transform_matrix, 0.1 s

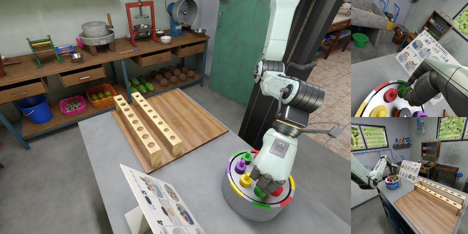R 497 471 167, -1 -1 -100, 88 48 -1, 6, tips 20 37 148, 21 69 151, 8 54 76, -13 52 68. Camera 840 594 648, -32 -69 -65, -90 43 0
matrix: -0.477 0.879 -0.008 0.497 0.879 0.477 -0.011 0.471 -0.006 -0.012 -1.000 0.167; gripper: 0.006; thumb: 0.020 0.037 0.148; index: 0.021 0.069 0.151; middle: 0.008 0.054 0.076; ring: -0.013 0.052 0.068

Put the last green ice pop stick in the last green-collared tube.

matrix: -0.477 0.879 -0.008 0.497 0.879 0.477 -0.011 0.471 -0.006 -0.012 -1.000 0.173; gripper: 0.010; thumb: 0.020 0.033 0.148; index: 0.020 0.074 0.151; middle: 0.008 0.054 0.078; ring: -0.013 0.051 0.071
